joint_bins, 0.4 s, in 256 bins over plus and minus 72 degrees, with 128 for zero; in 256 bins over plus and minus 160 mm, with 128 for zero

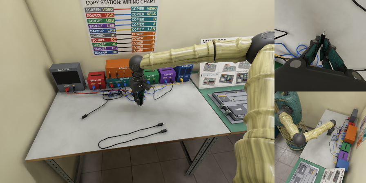R joints 112 48 61 113 -78 -76 -133, 672 -216 865, -6 -1 -100, -20 98 0, 11. Torso joints 554. Base. Head -18 40. Camera 131 -28 1412, 73 -24 -64, -31 -95 0

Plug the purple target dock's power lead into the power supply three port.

130 127 127 125 132 131 175 20 128 128 128 128 128 128
